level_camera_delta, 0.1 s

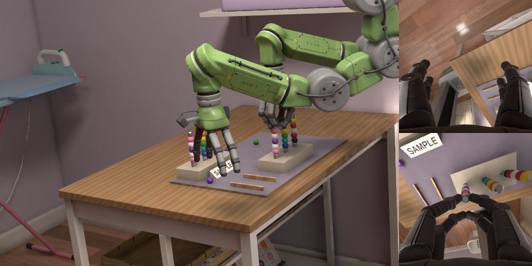R 176 528 1900, 0 100 0, 79 1 61, 10, tips 18 -12 146, 18 14 146, -18 6 143, -18 -5 143. L -14 519 1580, 1 100 0, -43 0 90, 126, tips 18 74 147, 18 -74 147, -18 -74 147, -18 74 147. Base. Camera 676, -3 27 96, 99 11 0

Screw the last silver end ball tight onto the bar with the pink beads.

R491500496500559500490t500514493i500478490m500487494r500513494 L500500500500500500500 B500500500
